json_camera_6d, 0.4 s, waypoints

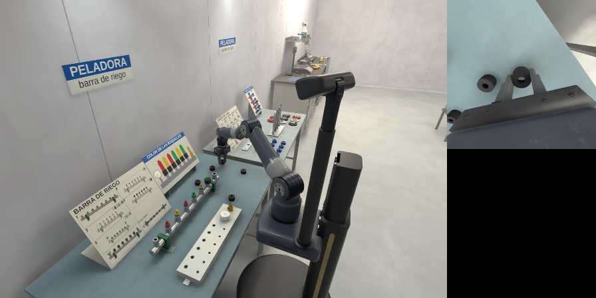R -8 88 1725, 0 88 47, 81 -28 52, 36. Base. Camera 925, -1 -88 -47
{"arm": {"position": [-0.008, 0.088, 1.725], "rotation": [-0.586, -0.385, 0.713, 0.810, -0.277, 0.517], "gripper": 0.036}, "base": [0.000, 0.000, 0.000]}

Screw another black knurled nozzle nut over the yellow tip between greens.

{"arm": {"position": [-0.027, 0.068, 1.642], "rotation": [-0.931, -0.172, 0.321, 0.364, -0.440, 0.821], "gripper": 0.028}, "base": [0.000, 0.000, 0.000]}
